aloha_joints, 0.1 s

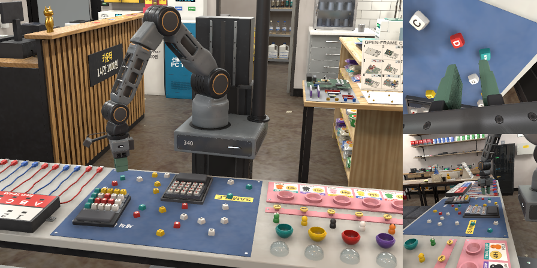R joints 35 36 116 3 31 19, 388 -219 59, -2 5 -100, -83 -55 -1, 26. Torso joints 462. Base. Camera 1699 434 651, -91 -26 -31, -28 96 0
[0.603, 0.626, 2.024, 0.060, 0.535, 0.329, 0.28, 0.462, 0.000, 0.000, 0.000]

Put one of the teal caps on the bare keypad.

[0.629, 0.617, 2.102, 0.001, 0.418, 0.328, 0.28, 0.462, 0.000, 0.000, 0.000]
